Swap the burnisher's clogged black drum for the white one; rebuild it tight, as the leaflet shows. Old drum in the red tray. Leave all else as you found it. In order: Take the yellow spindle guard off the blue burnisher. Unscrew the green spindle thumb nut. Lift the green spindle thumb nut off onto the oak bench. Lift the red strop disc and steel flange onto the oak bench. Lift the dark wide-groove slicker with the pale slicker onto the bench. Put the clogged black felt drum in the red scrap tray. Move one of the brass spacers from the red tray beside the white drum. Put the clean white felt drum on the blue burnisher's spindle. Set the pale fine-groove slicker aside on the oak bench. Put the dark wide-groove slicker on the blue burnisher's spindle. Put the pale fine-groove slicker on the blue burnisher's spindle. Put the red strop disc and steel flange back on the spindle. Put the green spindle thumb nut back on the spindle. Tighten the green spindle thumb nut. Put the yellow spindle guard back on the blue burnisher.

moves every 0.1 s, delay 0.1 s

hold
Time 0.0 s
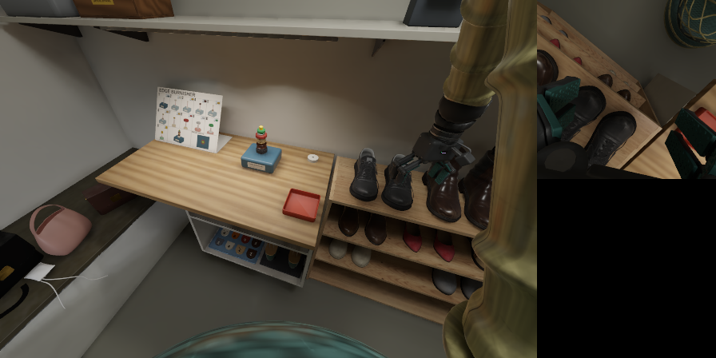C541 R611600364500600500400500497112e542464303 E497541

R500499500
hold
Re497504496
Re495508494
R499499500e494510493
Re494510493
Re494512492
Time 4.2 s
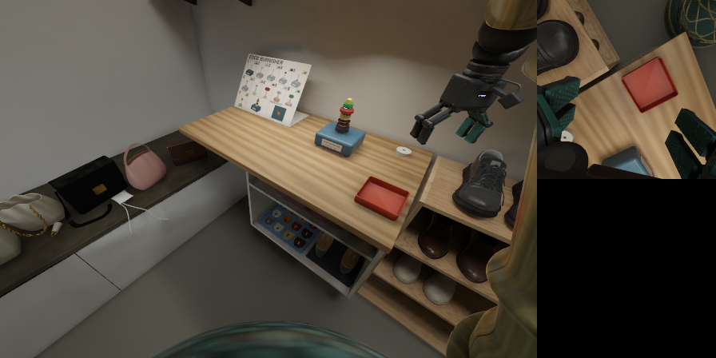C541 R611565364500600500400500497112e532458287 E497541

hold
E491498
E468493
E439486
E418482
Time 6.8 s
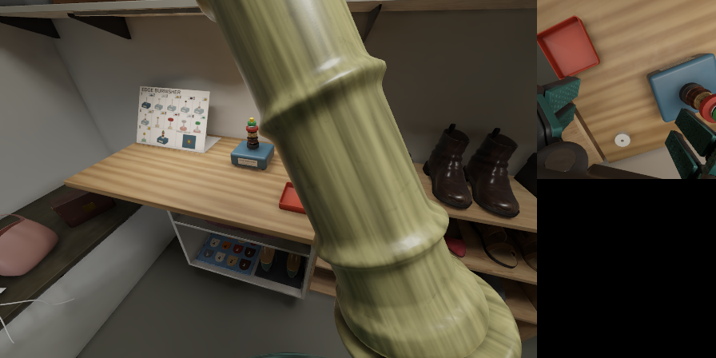C536 R509565431500600500451500587112e491476315 E473536

R469501528500538500500e481525521
R467500529500537500500e488522522
R465500531501537500500e489525524
R466500531501534500500e488529524
R471501526501527501500e490526520
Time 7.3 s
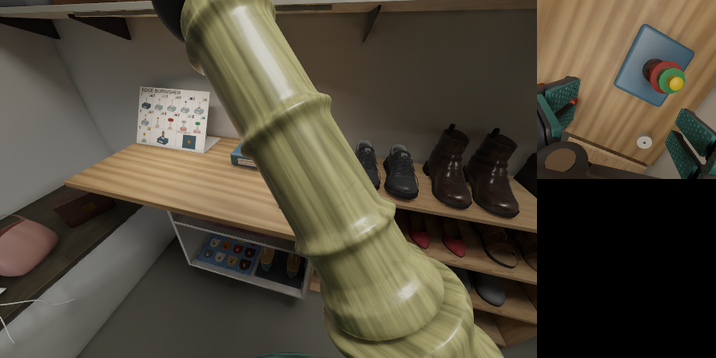C536 R491565448501600499519501598112e482489327 E473536

R480500518501517501500
R491499508501508500500
hold
hold
R500499500
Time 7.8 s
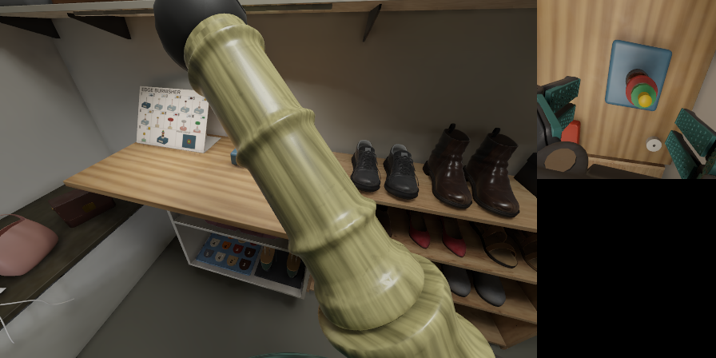C536 R484565454501600500540500591112e480497334 E473536

hold
R500500502500500501460
R500500510500500501460
R500502516500500500460
R500508515500500500460
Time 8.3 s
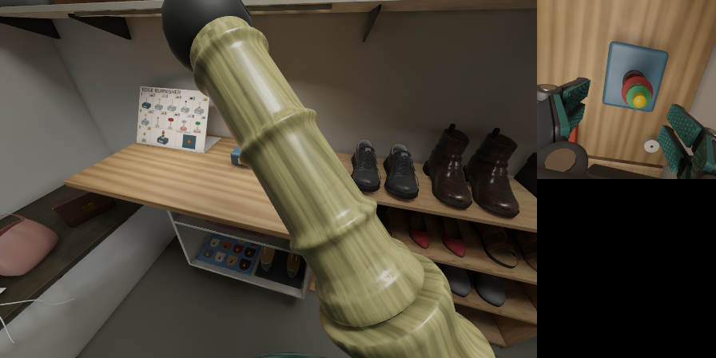C536 R484565457500600500540500592084e481498336 E473536

R500510509500500500460
R500509503501500500467
R500508500
R499505500
hold
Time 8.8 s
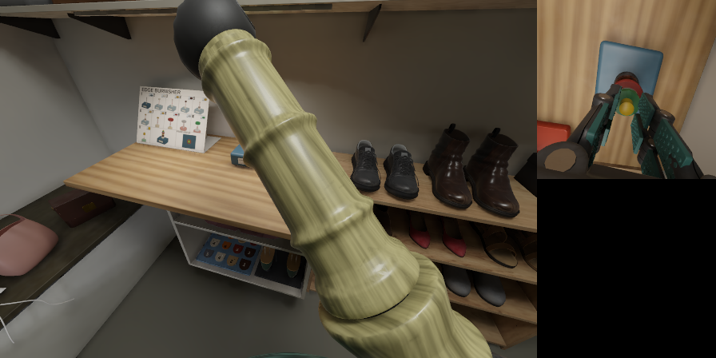C536 R485570461500600500540500592026e482501340 E473536

hold
R500500499500500500494
hold
hold
R500499500
R500499500500500500481
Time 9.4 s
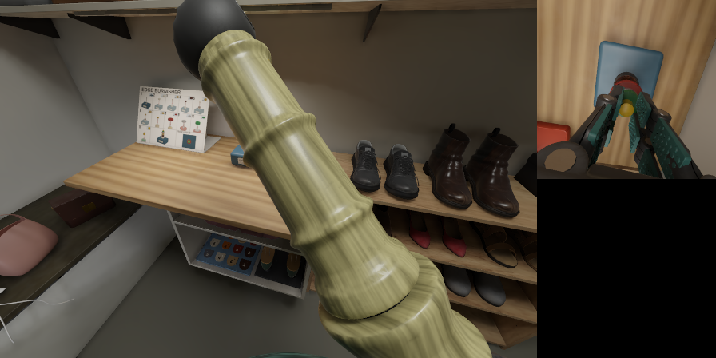C536 R484570461500600500540500592020e482502340 E473536

hold
hold
hold
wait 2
R500492500
R500484500
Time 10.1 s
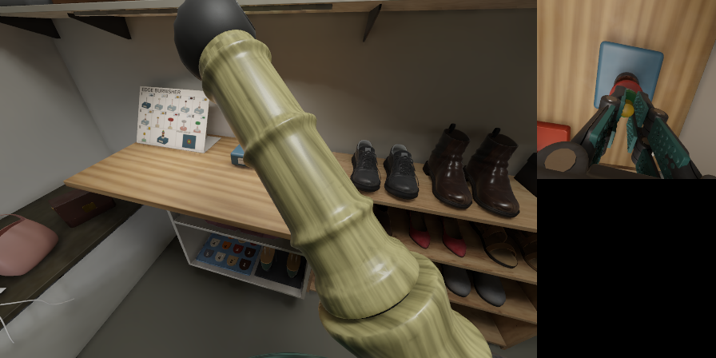C536 R484570461500600500540500592014e482502340 E473536

R500478499
R501482498
R506488494500501500500
R513493487500503500500
R523496476500506500500
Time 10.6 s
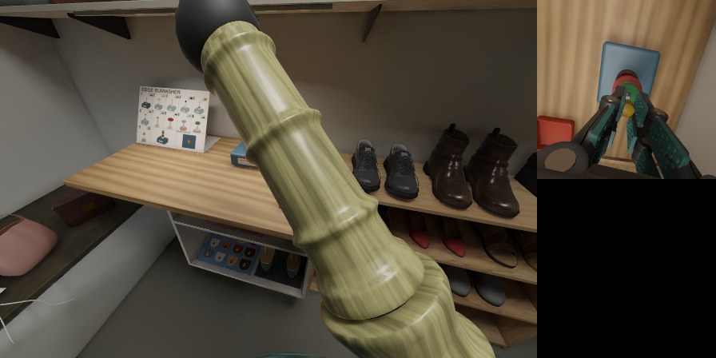C536 R486562459500600500541500591014e484499338 E473536

R532501467500509500500e499476473
R535510464500511500500e511469473
R534520466499511500500e515471478
R529532472499512499500e514480486
R523541477499512499500e511488494
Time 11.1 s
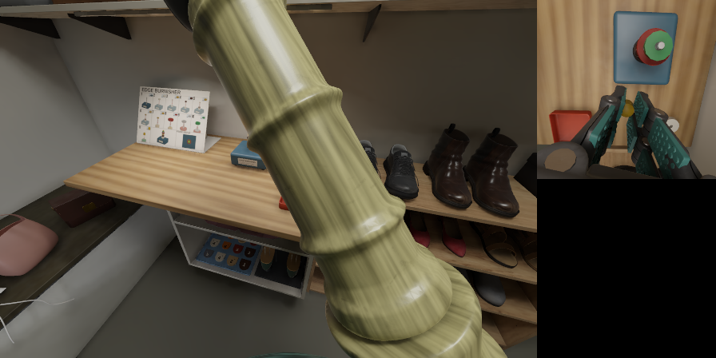C536 R501566444499600501555500583014e486485326 E473536

R519546480500512499500e503497498
R519547481500511500500e497503501
R516547484500509500500
R513549487500506500500
R508552491500503499500
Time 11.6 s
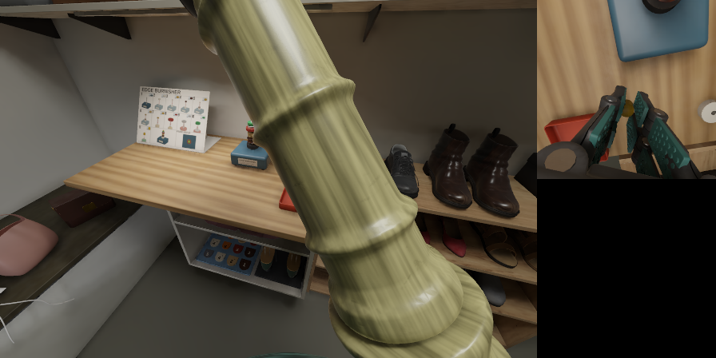C536 R512591433499600500571500570014e488484325 E473536

R504551496
R501543499500500500500
R500533500
R500522499
R499513499500500500518
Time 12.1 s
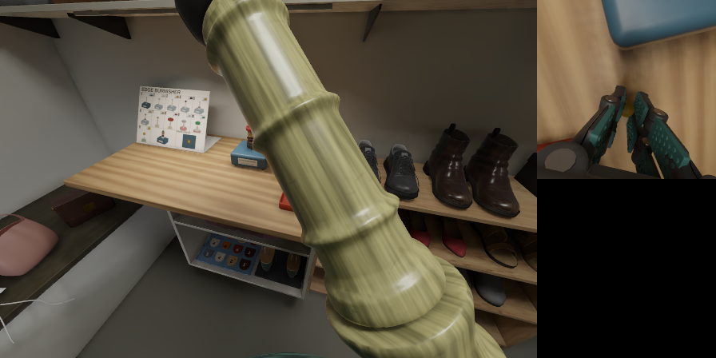C536 R514615430500600500573500568014e487491333 E473536

R500505500
R500501500
hold
hold
hold
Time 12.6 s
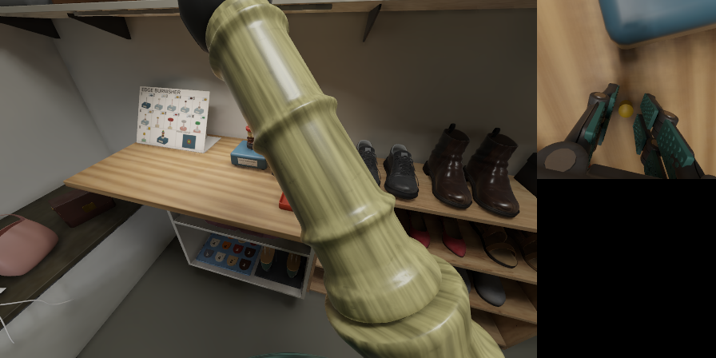C536 R514619430500600500573500568032e487492335 E473536

hold
hold
hold
R499499500
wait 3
R500491499
R500479499500500500526
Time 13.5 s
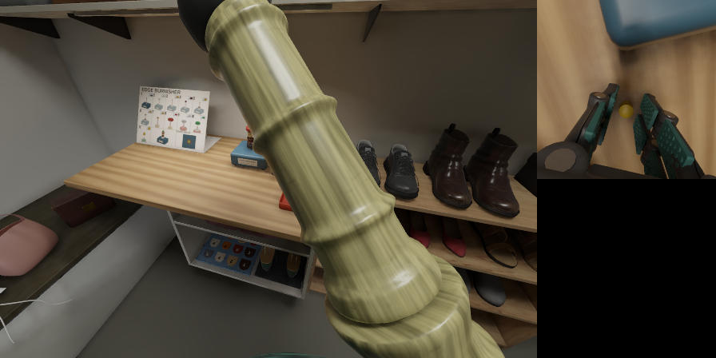C536 R514619430500600500573500568032e487492335 E473536

R500463500
R499452501
R496447504
R492446508
R486449513
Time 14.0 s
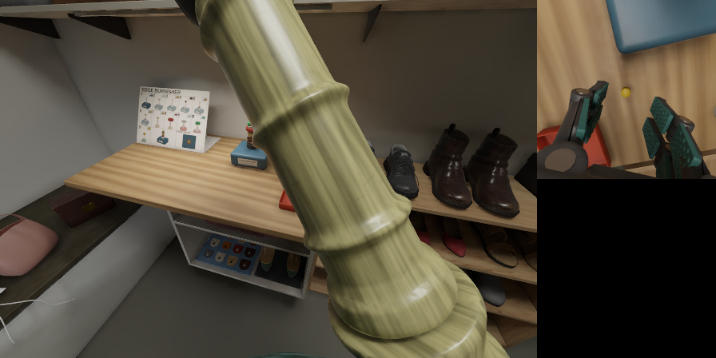C536 R513596432500600500573500568058e488485327 E473536

R482452517
R480453520
R478454522
R474463526
R469473531
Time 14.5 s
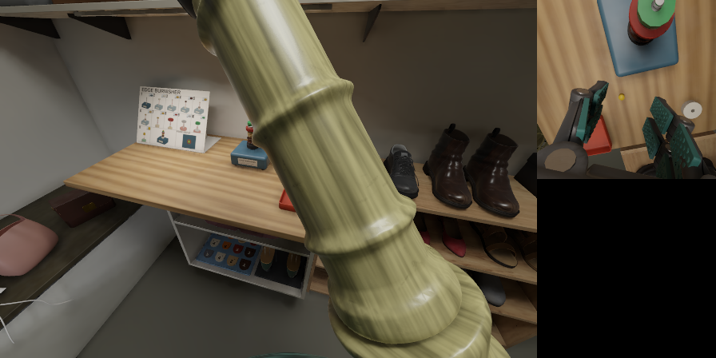C536 R503570442500600500573500568058e488483325 E473536

R464488536500499500500
R463500536
R468506531
R477506522
R488503511
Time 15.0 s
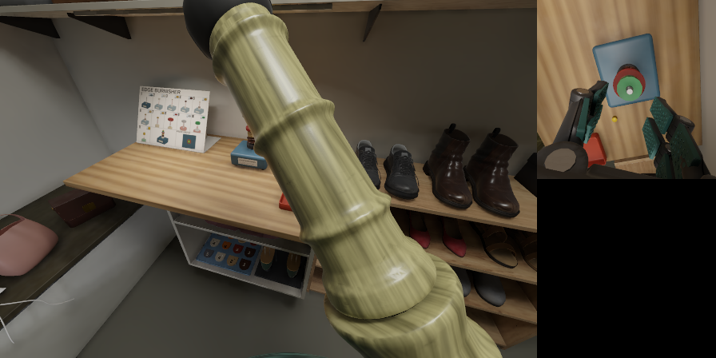C536 R486565459501600499573500569058e488495338 E473536

hold
hold
R499501500
R499503500
R501512500e495504500
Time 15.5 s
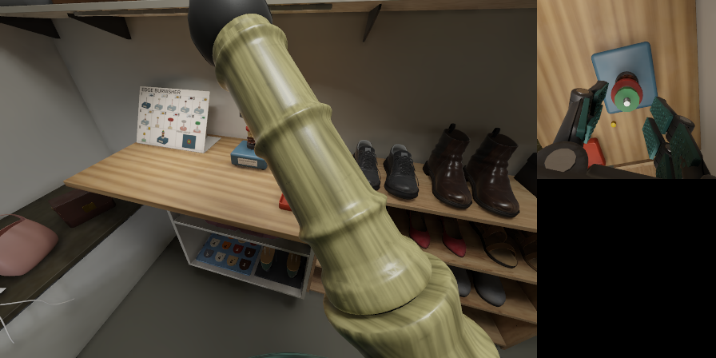C536 R484566461500600500573500569058e488497340 E473536

R502522500500500500488
R500521500
R500514500
R500504499
hold
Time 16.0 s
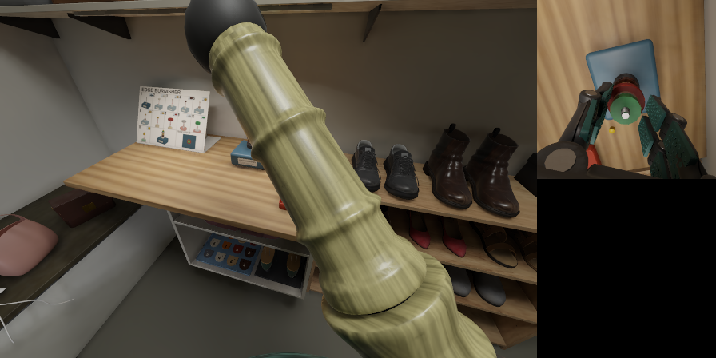C536 R484575461500600500573500569046e486500341 E473536

hold
R499500500500500500493
hold
hold
hold
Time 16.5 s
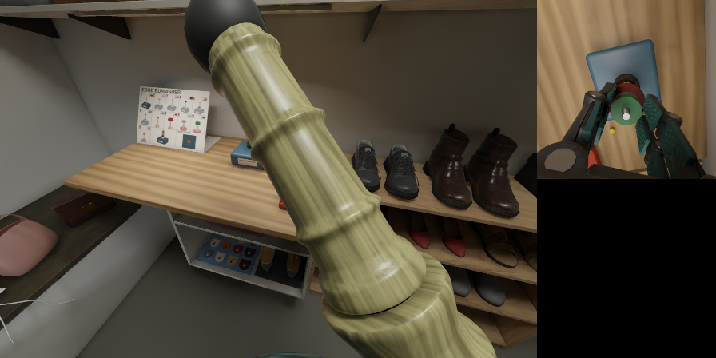C536 R484575461500600500573500569039e486500341 E473536

R500500499500500500489
hold
hold
hold
hold
R500500500500500500490
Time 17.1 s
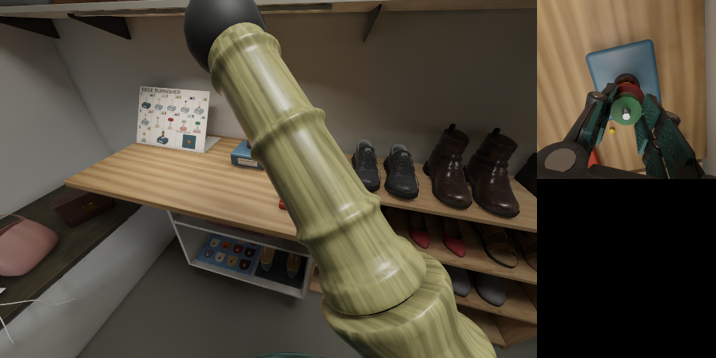C536 R484575461500600500573500569035e486500341 E473536

hold
hold
R500500500500477500500
R500500499500454500500
R500500500500445500500
